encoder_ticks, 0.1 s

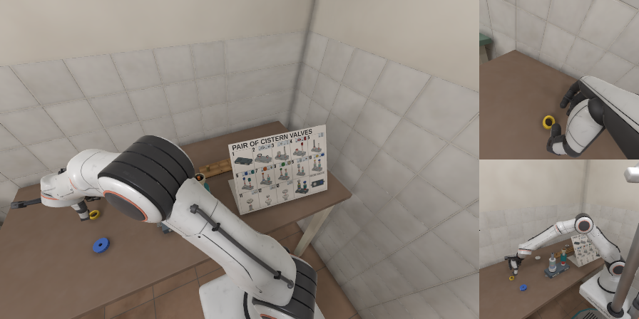R joints -46 36 89 -51 32 77, 612 506 69, 0 22 -98, 100 -2 -1, 26, tips 24 34 155, 24 99 156, 9 62 105, -14 57 94, -30 56 85. Torso joints 519. Base. Camera 16 127 737, 64 -28 -71, -40 -92 0
1526,2458,3057,1466,2412,2927,26,24,34,155,24,99,156,9,62,105,-14,57,94,-30,56,85,519,0,0,2048

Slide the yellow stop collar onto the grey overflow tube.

1526,2497,3047,1429,2374,2990,26,24,34,154,24,100,156,9,62,105,-15,57,94,-30,56,85,519,0,0,2048
